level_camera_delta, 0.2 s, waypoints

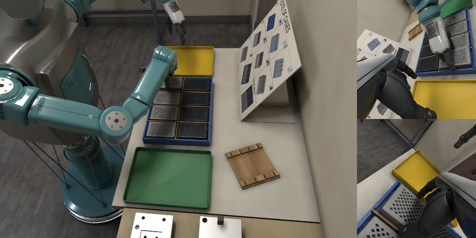R -102 778 854, -2 100 -1, 10 2 100, 42, tips 15 8 125, 15 85 125, 6 45 63. L -62 668 994, 0 100 0, -56 0 83, 51, tips 15 -1 124, 15 -92 126, 6 -43 74. Base. Camera 826, -6 76 64, 100 8 0

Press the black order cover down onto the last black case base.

R500500500500500500485t501508500i501492500m500500500 L500500500500500500501t500500500i500500500m500500500 B500500500
